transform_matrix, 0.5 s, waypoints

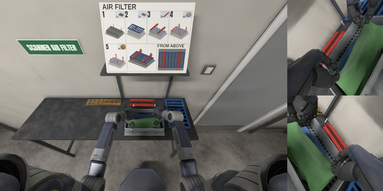R 498 -100 91, 7 4 -100, 88 47 8, 1, tips 14 50 122, 21 63 126, 4 68 124, -13 61 122, -28 63 109. L 492 93 85, 7 -3 -100, -88 47 -8, 1, tips 14 -43 123, 22 -54 126, 4 -65 124, -12 -54 122, -28 -56 109. Base. Head 0 49. Camera 111 0 789, 66 0 -75, 0 -100 0
right matrix: -0.467 0.882 0.068 0.498 0.884 0.465 0.042 -0.100 0.006 0.080 -0.997 0.091; gripper: 0.001; thumb: 0.014 0.050 0.122; index: 0.021 0.063 0.126; middle: 0.004 0.068 0.124; ring: -0.013 0.061 0.122; little: -0.028 0.063 0.109
left matrix: -0.474 -0.878 0.068 0.492 -0.881 0.472 -0.034 0.093 -0.002 -0.076 -0.997 0.085; gripper: 0.001; thumb: 0.014 -0.043 0.123; index: 0.022 -0.054 0.126; middle: 0.004 -0.065 0.124; ring: -0.012 -0.054 0.122; little: -0.028 -0.056 0.109
base: 0.000 0.000 0.000
head: 0.001 0.850

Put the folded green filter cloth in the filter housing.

right matrix: -0.454 0.885 0.102 0.513 0.891 0.451 0.055 -0.099 0.003 0.115 -0.993 0.076; gripper: 0.000; thumb: 0.016 0.059 0.118; index: 0.020 0.054 0.123; little: -0.027 0.063 0.109
left matrix: -0.463 -0.881 0.102 0.504 -0.887 0.460 -0.052 0.093 -0.001 -0.114 -0.993 0.070; gripper: 0.000; thumb: 0.016 -0.055 0.118; index: 0.020 -0.041 0.121; middle: 0.004 -0.064 0.124; little: -0.028 -0.057 0.109
